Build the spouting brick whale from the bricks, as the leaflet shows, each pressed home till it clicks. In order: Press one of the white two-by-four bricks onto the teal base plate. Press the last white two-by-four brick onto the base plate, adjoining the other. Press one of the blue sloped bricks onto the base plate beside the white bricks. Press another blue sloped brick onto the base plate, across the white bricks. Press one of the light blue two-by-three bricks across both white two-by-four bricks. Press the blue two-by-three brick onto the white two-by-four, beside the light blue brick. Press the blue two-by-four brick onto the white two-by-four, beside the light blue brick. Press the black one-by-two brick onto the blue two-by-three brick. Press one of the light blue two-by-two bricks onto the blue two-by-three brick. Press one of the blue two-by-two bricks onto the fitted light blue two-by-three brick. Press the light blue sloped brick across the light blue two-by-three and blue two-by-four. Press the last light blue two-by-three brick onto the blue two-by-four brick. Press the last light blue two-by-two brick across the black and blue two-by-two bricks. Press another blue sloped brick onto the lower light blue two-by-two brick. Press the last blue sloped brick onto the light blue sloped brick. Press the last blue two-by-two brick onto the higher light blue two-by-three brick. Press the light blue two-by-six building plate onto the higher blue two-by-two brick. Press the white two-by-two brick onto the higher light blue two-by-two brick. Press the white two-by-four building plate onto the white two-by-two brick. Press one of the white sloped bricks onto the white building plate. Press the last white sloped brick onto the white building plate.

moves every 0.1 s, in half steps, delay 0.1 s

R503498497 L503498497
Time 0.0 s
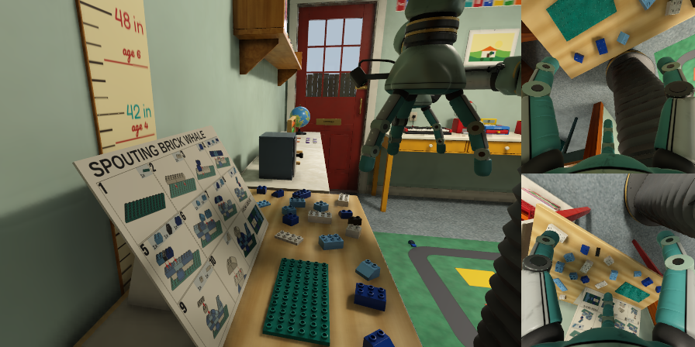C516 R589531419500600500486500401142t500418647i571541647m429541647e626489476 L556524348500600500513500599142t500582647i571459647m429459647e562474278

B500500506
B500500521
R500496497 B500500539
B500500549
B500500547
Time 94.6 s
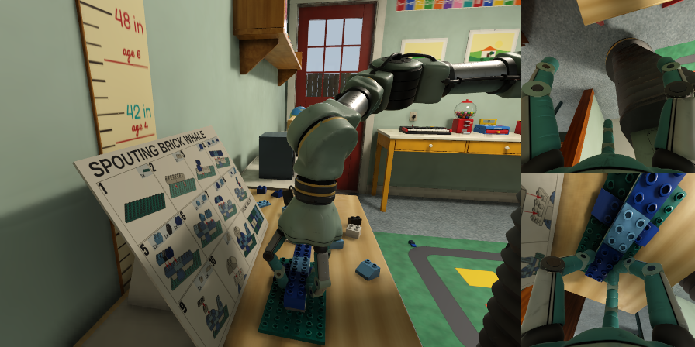C516 R518575344492600498597507476022t500472646i506513640m494513640e567496397 L584505310500600500489500599142t500582647i571459647m429459647e582465243

hold
hold
R504508502t500518493i494489495m507489495
R504500502t500506499i498496499m502496499
R504496502t500499500i501500500m499500500
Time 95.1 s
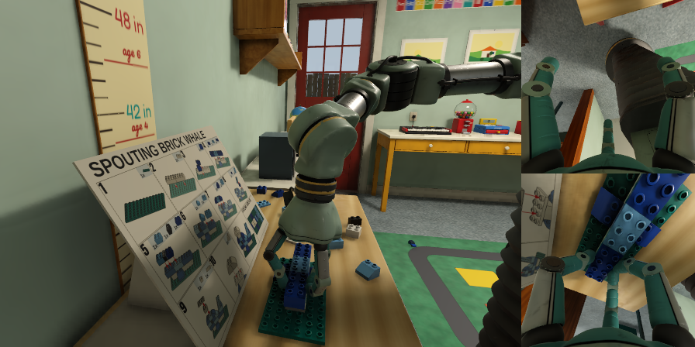C516 R518575344492600496597507476023t500472646i506513640m494513640e567496398 L583505310500600500489500599142t500582647i571459647m429459647e582465243

Rt500498500i502501500m498501500
R504496502t500497500i503501500m497501500
Rt500496499i504502500m496502500
R504492502t500491500i518507504m482506504
R503488500i520504505m481504505
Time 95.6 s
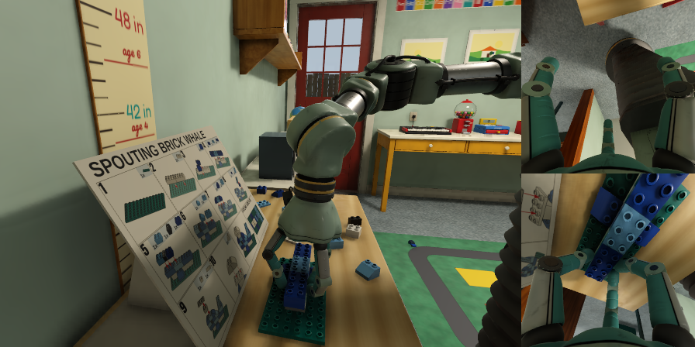C516 R518575344493600496597506476029t500468646i509515640m491515641e567495398 L583505310500600500489500599142t500582647i571459647m429459647e582465243

R501480502t500497501i518502505m482503505
R503472503t500504501i504495503m497495503
R508464509498498501500t500511501i500496502m500496502
R516462523500496500500t500512500i497496501
R537470558502492499500t500506500i497497500m504497500
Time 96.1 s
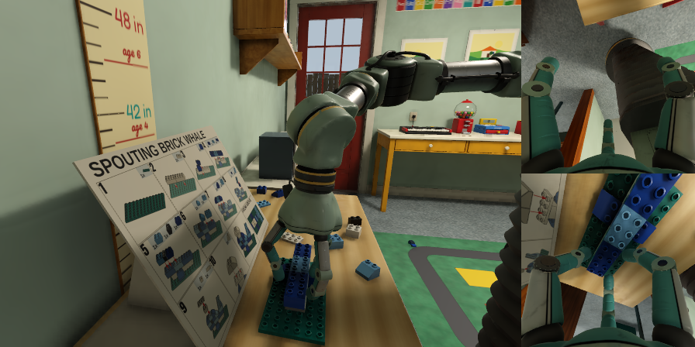C516 R518570345493600496597506477046t500468647i526515646m474515647e567491401 L583505310500600500489500599142t500582647i571459647m429459647e582465243

R556482594503488497500t500503500i498499500m502499500
R572492619503484497500t500508497i489494496m512493495
R578496630503482497500t500503500i497499500m502499500
R578498630502480496500t500508497i490494496m511494496
R578500630502480496500t500498501i503501501m497502501
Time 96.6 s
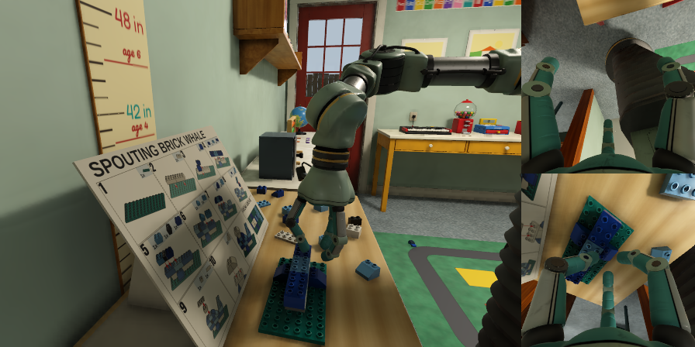C516 R531567366494600497599506487029t500477646i519511645m481511645e573486426 L583505310500600500489500599142t500582647i571459647m429459647e582465243

R578502627503482495500i503502501m497502501
R578502627505482496500t500496502
R578504627505482496500
R578504627503482495500
R577506626503482495500i500500501
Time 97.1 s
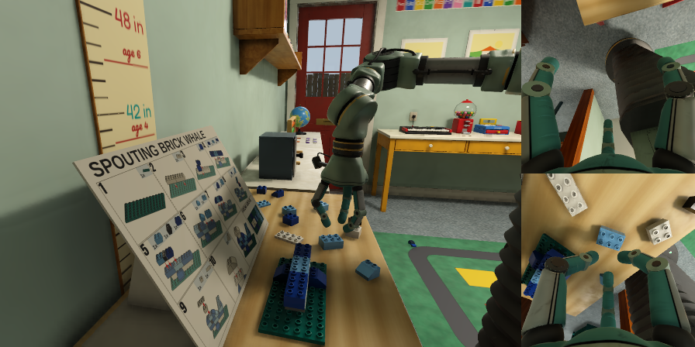C516 R547568393497600498600503501034t500475647i521513646m479513646e588484451 L583505310500600500489500599142t500582647i571459647m429459647e582465243

R576510621502482496500
R568512608503484497500
R556514591503486497500
R541516562503490497500
R526514538
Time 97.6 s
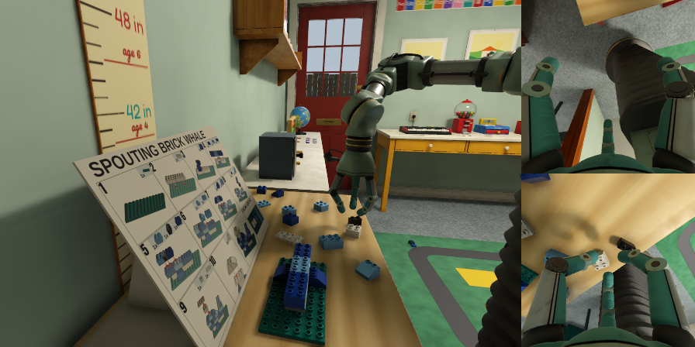C516 R561571415499600499599501512034t500475647i521513647m479513646e603485466 L583505310500600500489500599142t500582647i571459647m429459647e582465243

R513510515e507500505
hold
hold
R502496499
hold
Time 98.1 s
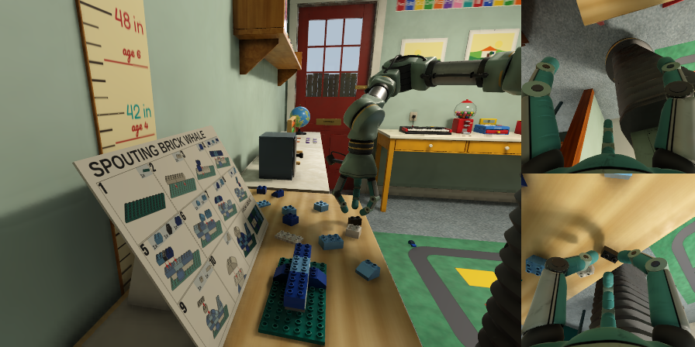C516 R564573421500600500599500514034t500475647i521513647m479513646e607485469 L583505310500600500489500599142t500582647i571459647m429459647e582465243

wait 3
R502496496
hold
R502496496500498500500
hold
hold
